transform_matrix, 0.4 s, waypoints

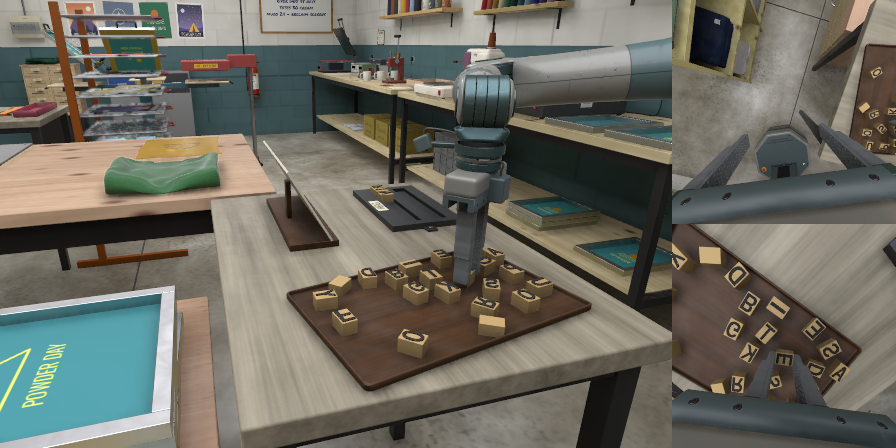R 461 -477 26, 0 0 -100, -97 -25 0, 31. L 565 -98 219, 0 0 -100, 0 -100 0, 128. Base. Camera 1047 -86 361, -59 -72 -35, -77 64 -1
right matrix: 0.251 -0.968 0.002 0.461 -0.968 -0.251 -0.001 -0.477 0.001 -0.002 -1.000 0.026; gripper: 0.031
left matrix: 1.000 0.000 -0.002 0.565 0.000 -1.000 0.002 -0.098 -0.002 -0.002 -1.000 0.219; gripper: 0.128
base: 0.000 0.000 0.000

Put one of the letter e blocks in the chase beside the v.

right matrix: 0.250 -0.968 0.001 0.461 -0.968 -0.250 0.005 -0.477 -0.005 -0.002 -1.000 0.037; gripper: 0.001
left matrix: 1.000 0.000 -0.001 0.564 0.000 -1.000 0.001 -0.098 -0.001 -0.001 -1.000 0.219
base: -0.001 0.000 0.000
